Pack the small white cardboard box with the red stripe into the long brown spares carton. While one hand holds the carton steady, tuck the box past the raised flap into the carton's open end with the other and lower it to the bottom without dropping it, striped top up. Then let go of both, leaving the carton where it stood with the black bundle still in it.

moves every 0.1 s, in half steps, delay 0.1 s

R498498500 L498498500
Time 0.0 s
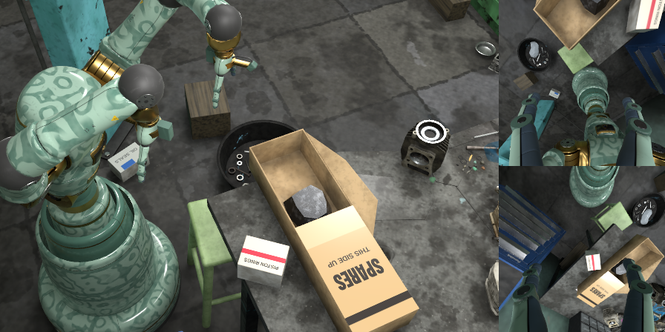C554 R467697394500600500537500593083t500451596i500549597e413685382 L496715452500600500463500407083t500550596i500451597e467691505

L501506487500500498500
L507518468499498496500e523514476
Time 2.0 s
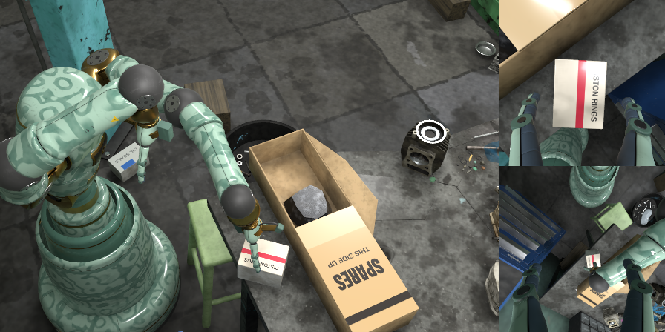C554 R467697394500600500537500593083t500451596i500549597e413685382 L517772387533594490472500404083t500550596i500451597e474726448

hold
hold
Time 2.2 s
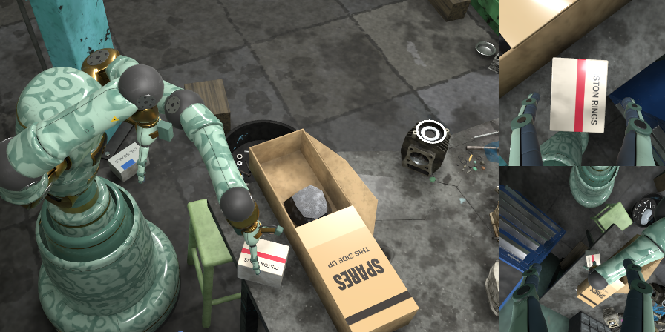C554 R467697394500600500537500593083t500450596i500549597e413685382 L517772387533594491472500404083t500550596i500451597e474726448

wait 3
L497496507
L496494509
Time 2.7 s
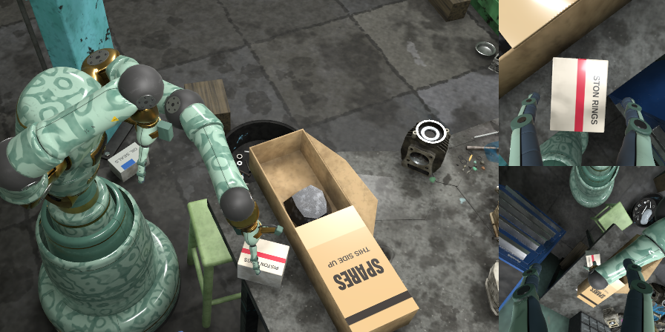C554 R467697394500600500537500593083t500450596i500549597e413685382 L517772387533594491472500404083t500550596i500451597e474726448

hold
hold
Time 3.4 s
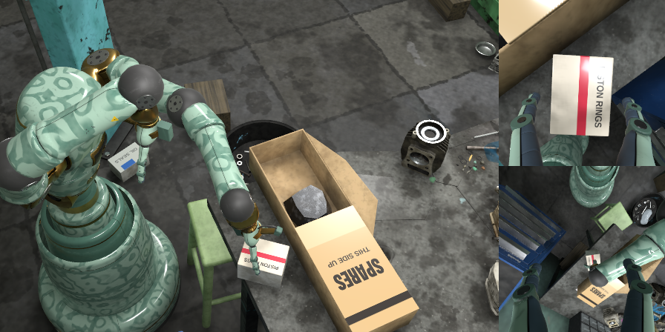C554 R467697394500600500537500593083t500450596i500549597e413685382 L517777388533594491472500404083t500547597i500454597e476728449

L498520502t500496500i500504500
Lt500496500i500504500
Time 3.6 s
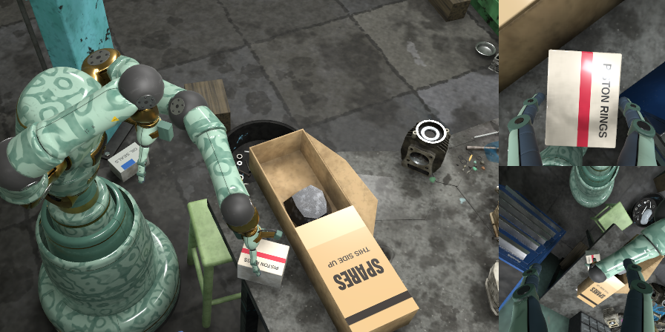C554 R467697394500600500537500593083t500451596i500549597e413685382 L517780388533594491472500404078t500545597i500456597e476729449

Li500504500
L497498505t500499500i500501500
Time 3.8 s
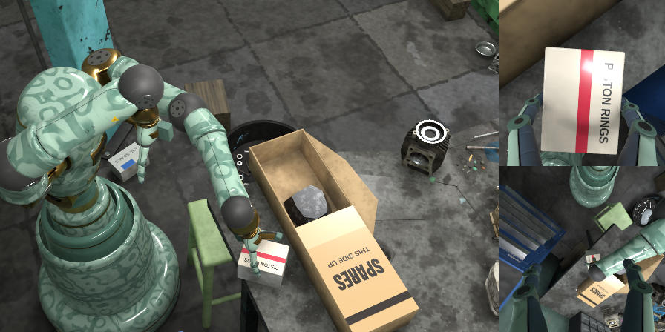C554 R467697394500600500537500593083t500450596i500549597e413685382 L517781388533594491472500404073t500542596i500458597e476729449

Lt500496501i500508501
Lt500491502i500516502
Lt500487502i500521501
hold
Lt500486501i500521500
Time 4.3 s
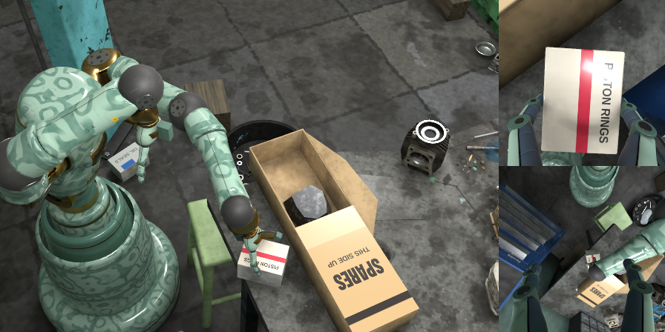C554 R467697394500600500537500593083t500450596i500549597e413685382 L517781388533594491472500404069t500540597i500460597e476729449

hold
L497496503
L497476503
Rt500504500i500494500 L498450502
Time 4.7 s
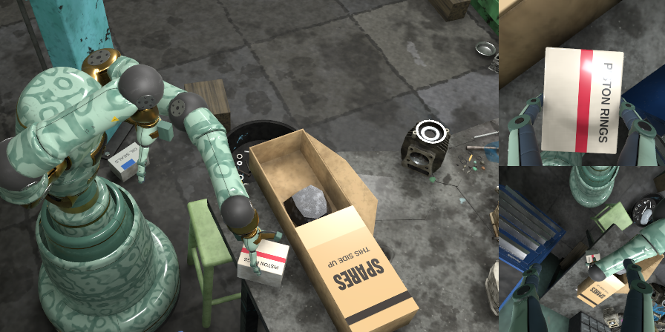C554 R467697394500600500537500593083t500450596i500549597e413685382 L517779388533594491472500404069t500540597i500460597e476728449

Rt500512500i500488500 L499424506498504498500
R499502504t500512500i500489500 L498408511500512500500
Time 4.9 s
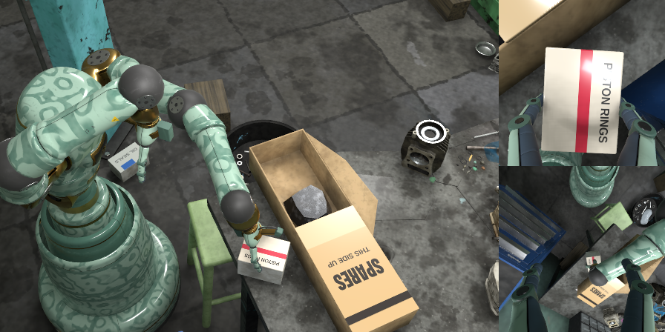C554 R467697394500600500537500593081t500453597i500545597e413685382 L518774388533594491472500404069t500540597i500460597e475727449

R514514507503506495500t500510499i500490499 L501402524500522500500
R531528509508510490500t500507500i500489500e522520479 L505408540500532500500
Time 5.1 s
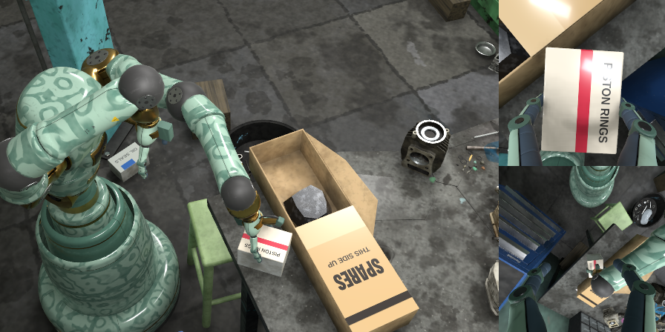C554 R468698394501600501539499592062t500463597i500536597e413686382 L518761390532594488464500407069t500540597i500460597e476720452

R548544514515516486500t500505500i500489500e534532468 L513426565502536500500
R563556516519520483500t500505500i500488500e534534470 L517448584502536500500
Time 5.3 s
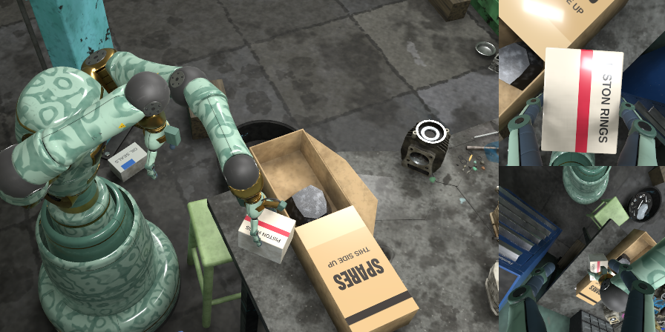C554 R473703395506600506544492590052t500467597i500530597e416689378 L519752396530594484451501413069t500540597i500460597e478714460

R570560519518522481500t500505500i500495500e535536474 L520472596500536500500
R570562519520522479500t500507500i500495500e535538476 L519488602500538498500
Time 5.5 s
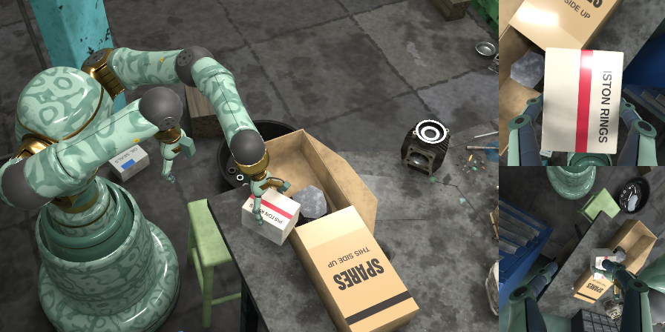C554 R481710397514598512550482585043t500470597i500524597e420692375 L522749406528594480440501420069t500540597i500460597e482711472

R570564519520524479500t500508500i500496500 L520496604502538498500
R570564517520524481500t500499500i500498500 L521496602502536500500
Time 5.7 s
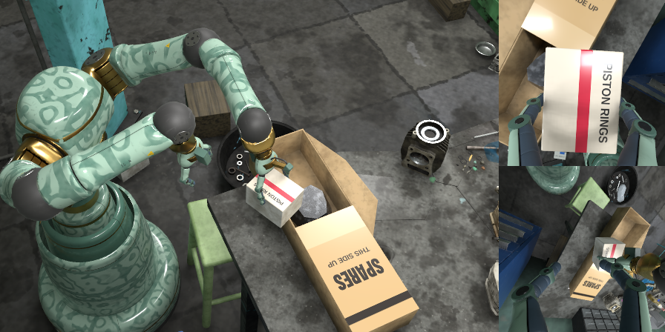C554 R488715399521596517554474580039t500473597i500523597e421695374 L523749415526594477431502427069t500540597i500460597e483710478

R570562517520522481500t500508498i500483495 L521498602500536500500e508512588
R570564517520522479500t500504500i500499500 L521500602500536500500
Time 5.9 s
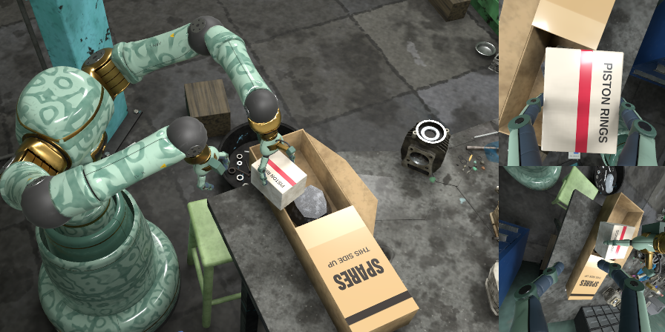C554 R496722401529593522559465573036t500475597i500521597e424698372 L526749426523594474422502437069t500540597i500460597e485711490

R568566517520524479500t500512498i500486496 L520498598502536500500
R568566517520524479500t500500501i500507502 L518500590502532500500
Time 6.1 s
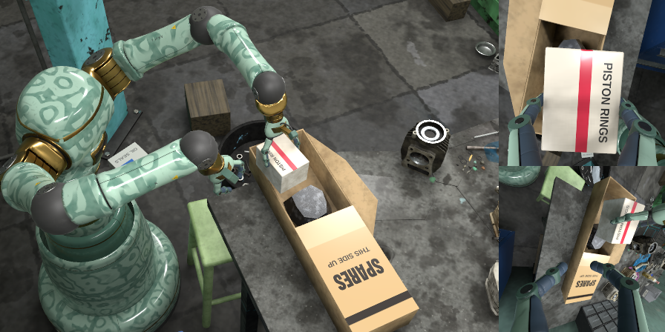C554 R506731403540588526563452562022t500481596i500514596e429703370 L529749439519594471413502452069t500540597i500460597e485714504

R565568516520522479500e535534502 L514506569502520500500
R561570517520522479500e536534506 L506510544500508500500
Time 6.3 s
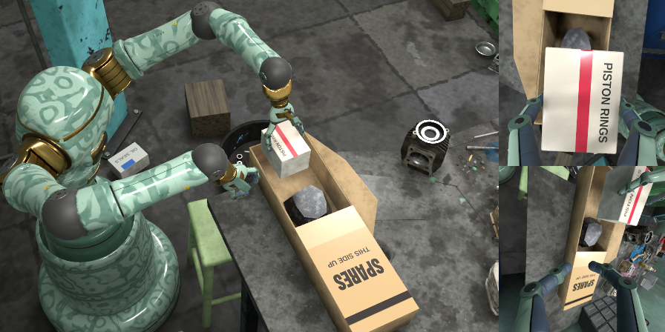C554 R512737404547583528563445555021t500482596i500514596e431705370 L531749446517594470409502458069t500540597i500460597e485716507

R559574515520522479500t500498500i500504500e537536508 L500508518500502500500
R555576514520522481500e537540510 L499502504
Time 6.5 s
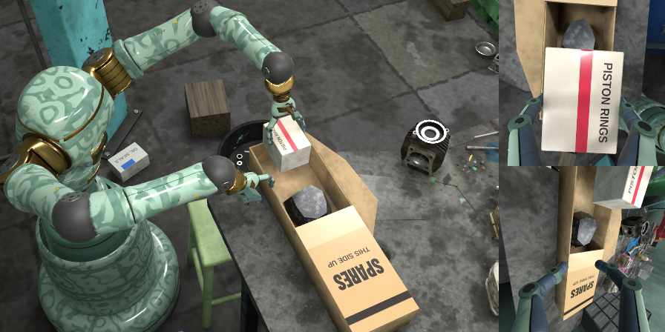C554 R520747407558576530563435543030t500480597i500520597e436710371 L531751450516594469408502460069t500540597i500460597e484717512

R546578514520522481500e536536514
R538576514518520481500e535530521
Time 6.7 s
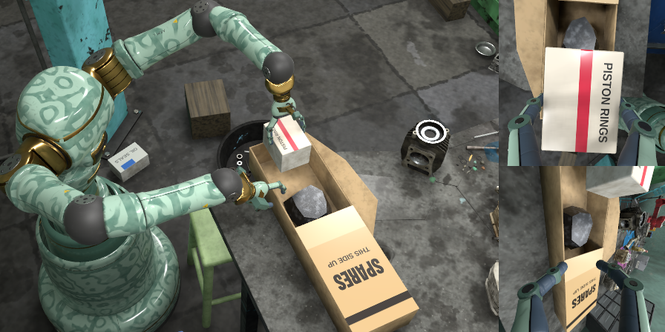C554 R525754408563571531562430535030t500479596i500520597e438712372 L532751450516594469408502460069t500540597i500460597e484718511

R527560512511512487500
R516542509
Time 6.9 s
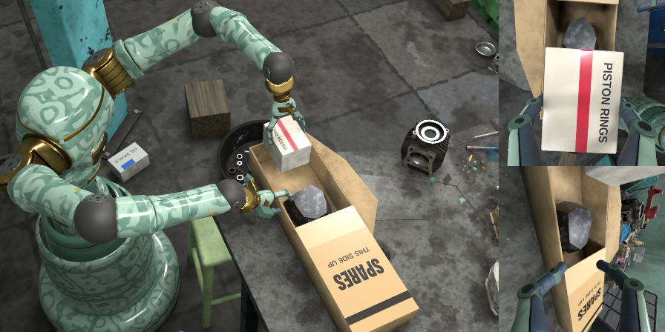C554 R529762409570565530560424526031t500479596i500520597e441715374 L532751450516594469408502460069t500540597i500460597e484718511

R505522503
hold
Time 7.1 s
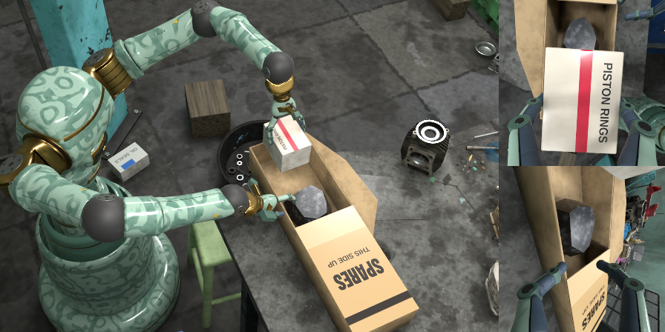C554 R531766410571564530559423525031t500479596i500520597e444718376 L532751450516594469408502460069t500540597i500460597e484718511

hold
R496498501
hold
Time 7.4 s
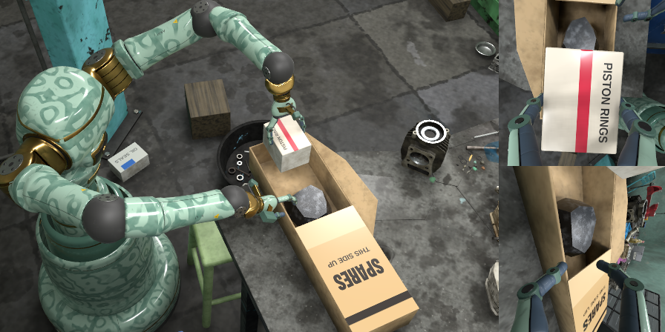C554 R531766410571564530559423525031t500479596i500520597e444718376 L532751450516594469408502460069t500540597i500460597e484718511

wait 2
R494496499 L497498497
hold
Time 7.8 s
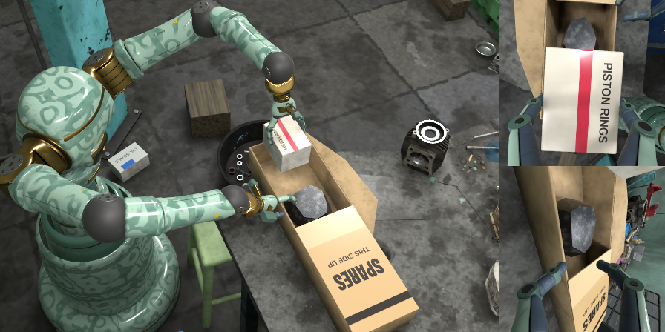C554 R531766410570564530559423525031t500479596i500520597e444718376 L532751449516594469408502460069t500540597i500460597e484718511

R494498501
hold
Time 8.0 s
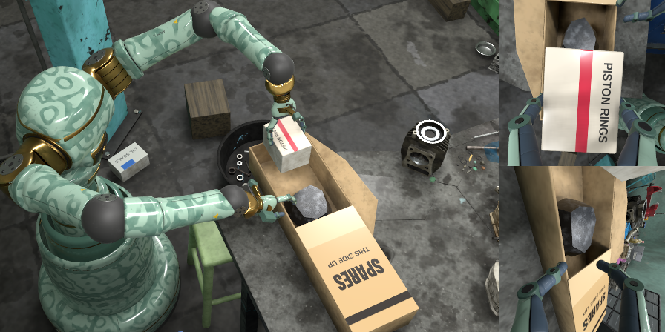C554 R531766410571564530559423525031t500479596i500520597e444717375 L532751449516594469408502460069t500540597i500460597e484718511

hold
R498522498
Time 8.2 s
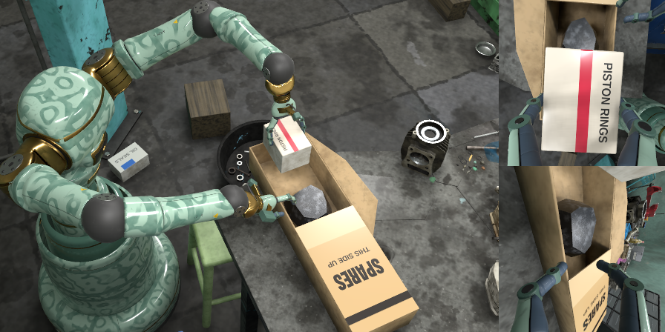C554 R531766410570564530559423525031t500479596i500520597e444717375 L532751449516594469408502460069t500540597i500460597e484718511

R500546498t500505500i500495500
R498552500
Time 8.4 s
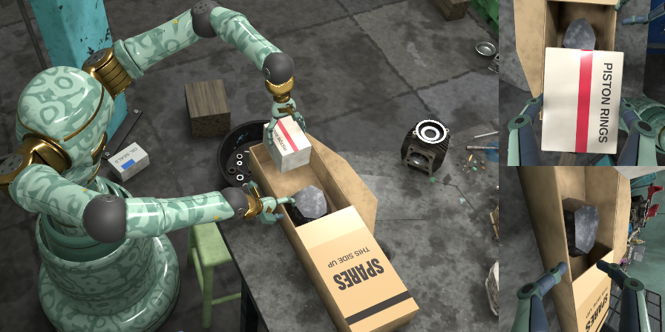C554 R531771410570564530559423525029t500480596i500520597e445719376 L532751449516594469408502460069t500540597i500460597e484718511

R496544501t500505500i500495500
R496526501t500505500i500495500
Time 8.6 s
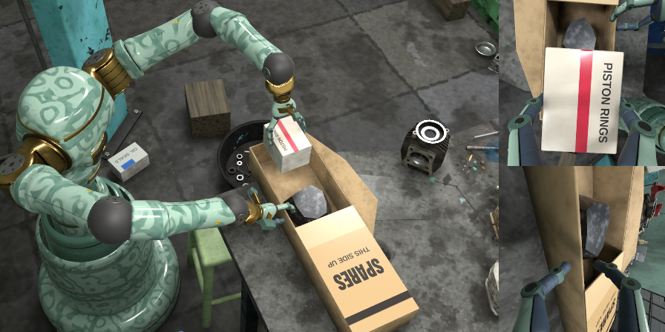C554 R531775410570564530559423525023t500483596i500517597e446720376 L532751449516594469408502460069t500540597i500460597e484718511

R496508501t500505500i500495500
Rt500505500i500495500
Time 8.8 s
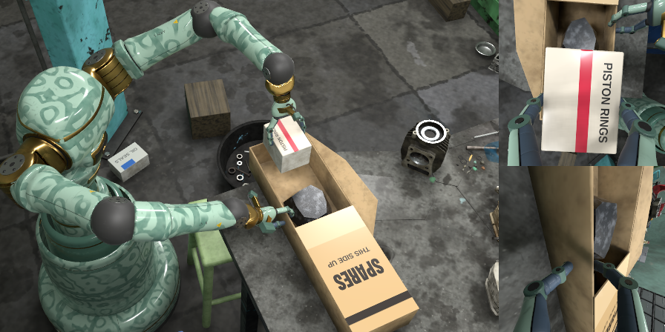C554 R531777410570564530559423525017t500486596i500514597e447722377 L532751449516594469408502460069t500540597i500460597e484718511

Rt500505500i500495500 L496498499
Rt500505500i500495500
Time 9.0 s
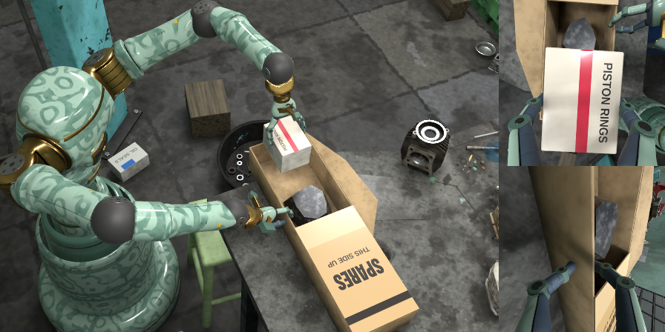C554 R531777410570564530559423525011t500490597i500512597e447722377 L532751449516594469408502460069t500540597i500460597e484718511

Rt500505500i500500499 L496500499
Rt500502499i500496499 L498520500
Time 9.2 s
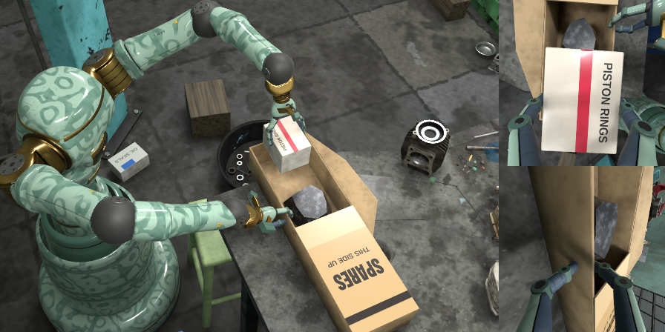C554 R531777410570564530559423525009t500492597i500511597e447722377 L531751449516594469408502460069t500540597i500460597e484718511

Rt500506497i500489496e500516492 L498544500
R496500501t500509495i500482492 L498560498
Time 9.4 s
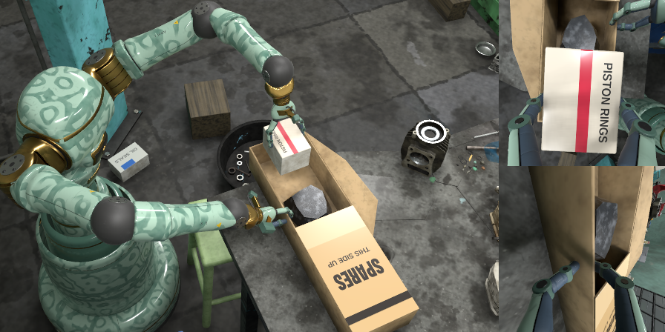C554 R531777410570564530559423525007t500492596i500510597e447722376 L532756449516594469408502460069t500540597i500460597e485720512

Rt500511494i500482491 L496570499
Rt500511495i500482491 L496574501e508526500
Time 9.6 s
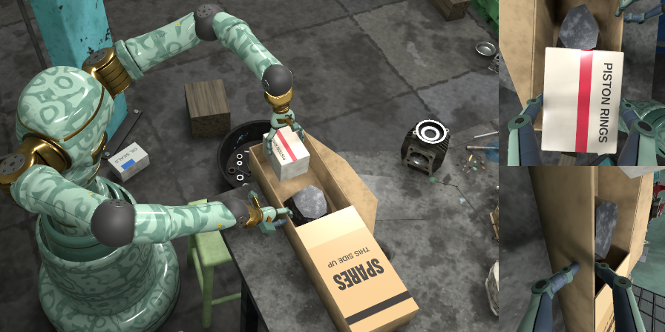C554 R531777410570564530559423525005t500493596i500509597e447723376 L532762449516594469408502460069t500540597i500460597e485721512

L498570500e507522496
L498556500
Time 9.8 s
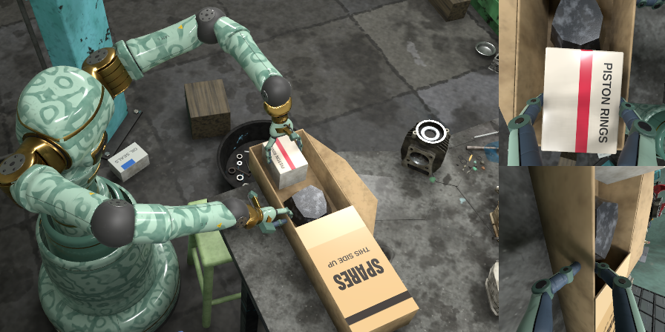C554 R531777410570564530559423525005t500494596i500509597e447723376 L532770449516594469408502460069t500540597i500460597e486724513

L496540499
L496526499
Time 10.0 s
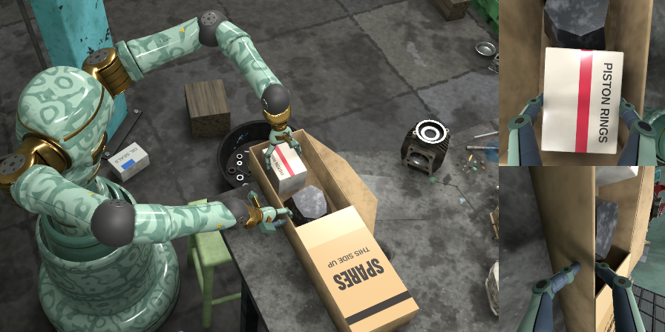C554 R531778410570564530559424525005t500494596i500509597e447723376 L532777449516594469408502460069t500540597i500460597e487727513

L498516500
L498506500
